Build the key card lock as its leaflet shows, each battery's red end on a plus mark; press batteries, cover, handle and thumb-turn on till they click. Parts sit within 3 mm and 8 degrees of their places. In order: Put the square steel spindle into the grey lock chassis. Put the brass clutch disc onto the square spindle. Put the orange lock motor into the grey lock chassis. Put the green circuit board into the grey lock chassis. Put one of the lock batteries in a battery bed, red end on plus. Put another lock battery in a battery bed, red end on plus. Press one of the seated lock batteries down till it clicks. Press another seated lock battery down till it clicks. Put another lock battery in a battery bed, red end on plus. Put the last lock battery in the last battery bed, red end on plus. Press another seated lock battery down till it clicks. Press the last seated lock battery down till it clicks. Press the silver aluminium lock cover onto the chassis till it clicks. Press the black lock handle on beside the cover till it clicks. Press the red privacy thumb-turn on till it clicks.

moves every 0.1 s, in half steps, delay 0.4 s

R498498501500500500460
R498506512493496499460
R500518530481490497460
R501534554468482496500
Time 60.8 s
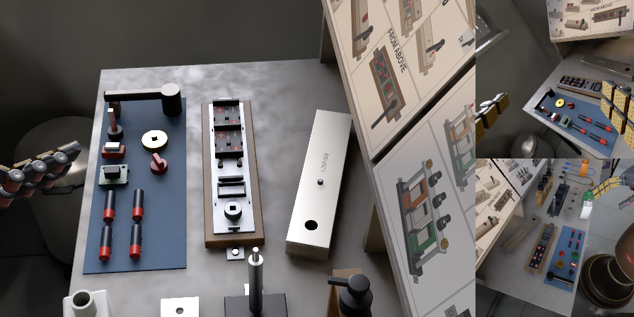C546 R445612379556537574562541433132e380487345

R501546571457478496500
R502552579453472496460
R502554579453468496460
R504554578455464497460
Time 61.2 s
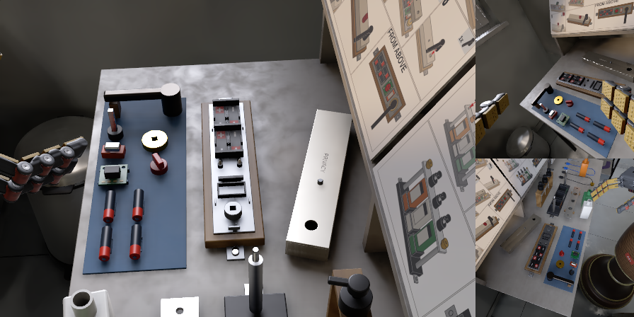C546 R446615382553542573565535433132e381486347

R506554578456464499460
R504554578459462500460
R505556580461458501460
R505556580464456502460
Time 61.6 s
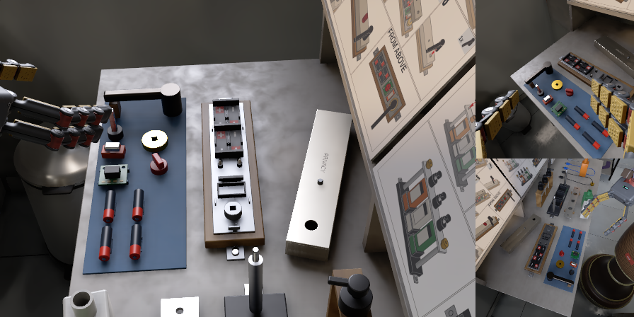C546 R446627398540563566579512440104e380486358

R508556581467454505460
R506554578472454505460
R506554573474456506467
R503542559481464506500
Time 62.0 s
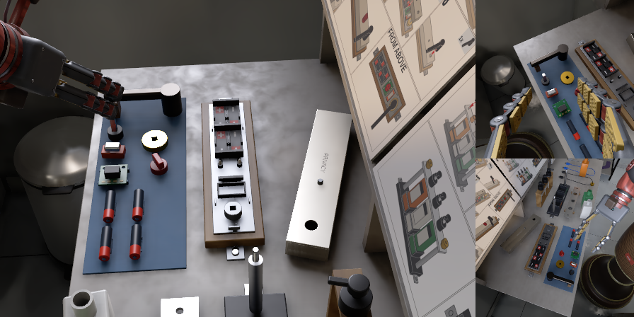C546 R448639415523581555593498464067e387487369

R502528540487474505500
R499512520494486502500
hold
hold
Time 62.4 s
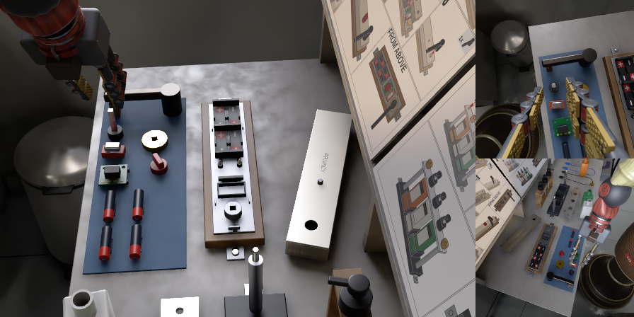C546 R449651430504591541600498495031e404491383

hold
R500498500
hold
hold
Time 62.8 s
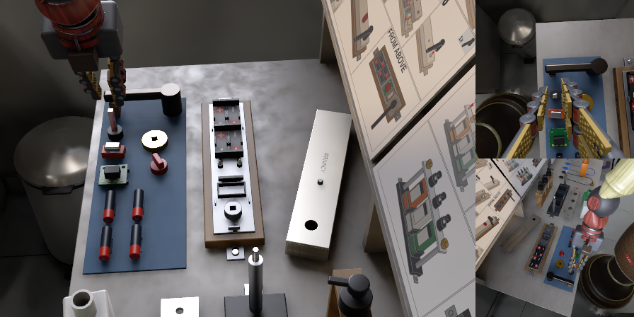C546 R450653434498593537600500504021e409494390

R497496499
R497494497
hold
hold
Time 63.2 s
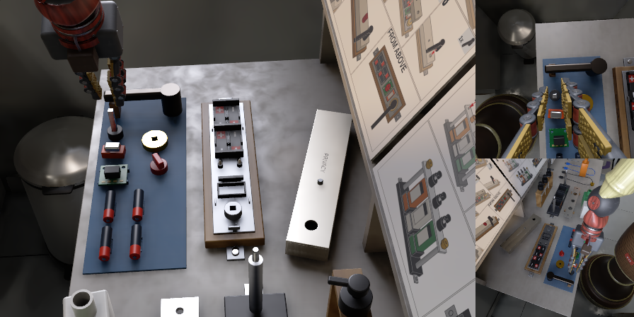C546 R450654434498593537600500504021e409494390

hold
R498518496500498500500
R498536496
R498544496
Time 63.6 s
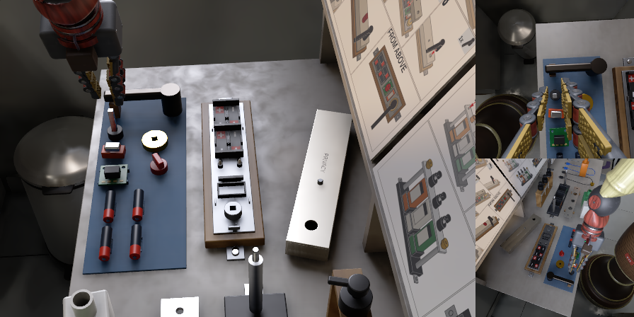C546 R450653434499593537600500504021e409494390

R501538497
R498536496
R497532497
R497518499
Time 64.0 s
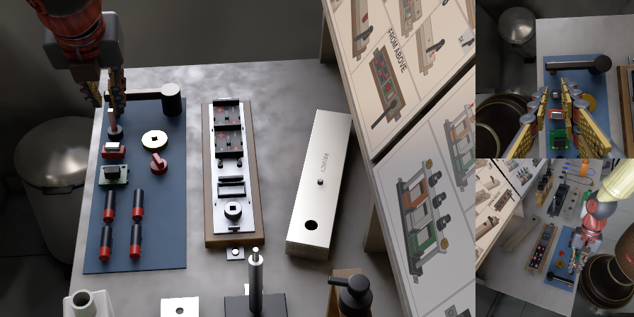C546 R449658434498593537600500505021e412497391

hold
R500496500
hold
hold
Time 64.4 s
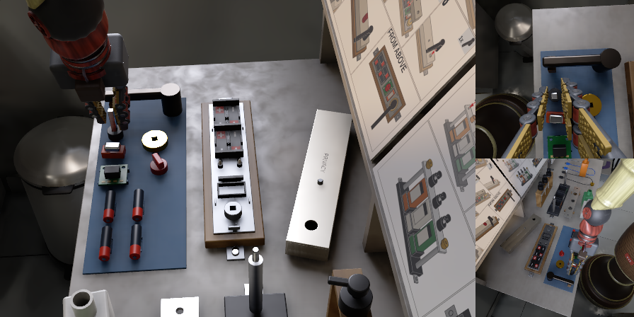C546 R449666434498593537600500505021e416503392

R499498498500500500479
hold
hold
hold
hold
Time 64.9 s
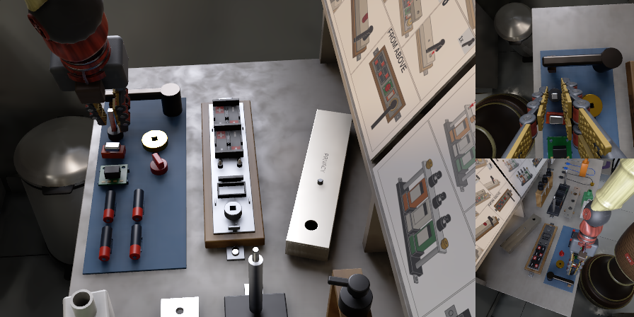C546 R449666434498593537600500505021e416503393

hold
hold
hold
hold
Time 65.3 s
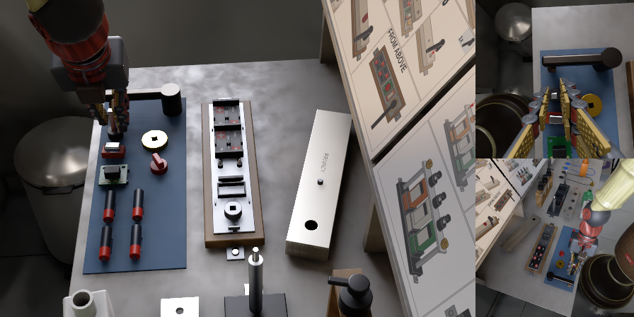C546 R450666434498593537600500505014e416504393

hold
hold
hold
R497476499
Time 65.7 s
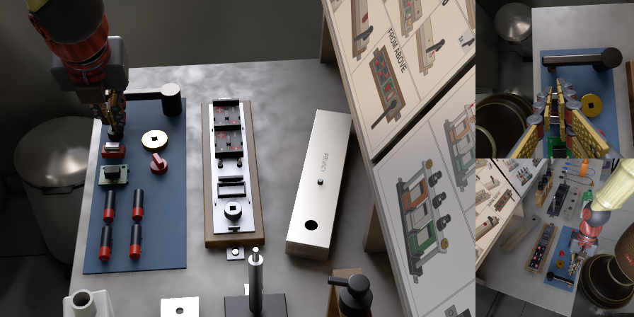C546 R450666434498593537600500505007e416504393

R499456498
R510444487
R523452473
R548466450
R571482432
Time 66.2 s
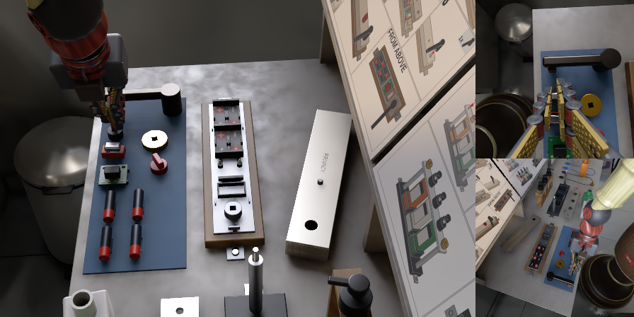C546 R450664434498593537600500505007e416503392

R581492419
R583492418
R579490420
R578490422
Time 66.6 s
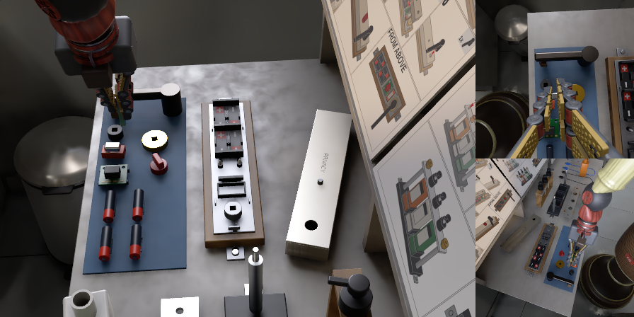C546 R456655427498593537600500505007e414496387

R578492422
R579494424
R576502427
R568510433
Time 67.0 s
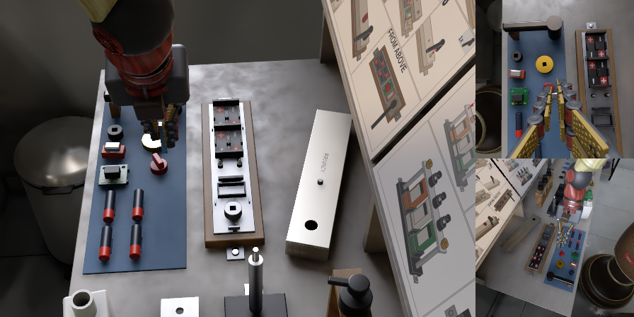C546 R474654411498592538600501505007e422499377

R549514452
R531510470
R510504487
R501498497
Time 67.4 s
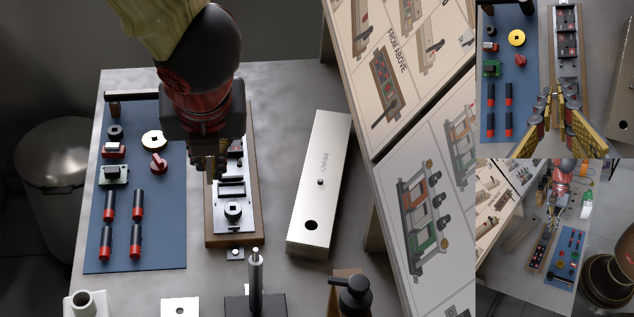C546 R490654396497593538600501505007e429503368

hold
hold
hold
R496500502
